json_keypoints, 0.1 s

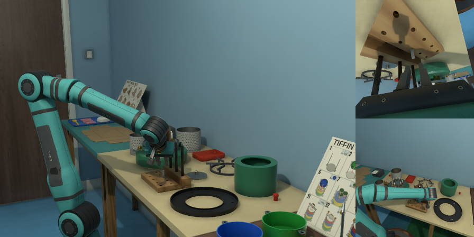R 325 -245 89, 51 39 -77, -61 79 0, 22. Camera -799 -1504 614, 68 71 -20, 72 -70 -2
{"arm": {"points": [263.5, -291.8, 181.4, 337.6, -261.8, 89.5, 312.0, -228.6, 89.3]}}

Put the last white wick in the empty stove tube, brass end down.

{"arm": {"points": [263.7, -292.6, 161.5, 337.7, -262.6, 69.5, 312.2, -229.4, 69.4]}}
